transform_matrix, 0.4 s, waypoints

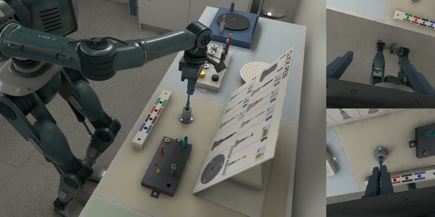R 539 45 144, 0 1 -100, 0 -100 -1, 4. L 305 178 337, 0 0 -100, 0 -100 0, 110. Base. Camera 696 -703 803, -22 67 -70, 94 35 4
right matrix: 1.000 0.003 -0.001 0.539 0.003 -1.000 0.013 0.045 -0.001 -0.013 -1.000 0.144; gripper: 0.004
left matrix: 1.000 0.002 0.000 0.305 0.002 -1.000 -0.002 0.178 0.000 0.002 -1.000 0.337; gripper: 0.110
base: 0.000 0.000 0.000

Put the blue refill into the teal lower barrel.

right matrix: 1.000 0.003 -0.001 0.539 0.003 -1.000 0.013 0.045 -0.001 -0.013 -1.000 0.138; gripper: 0.000
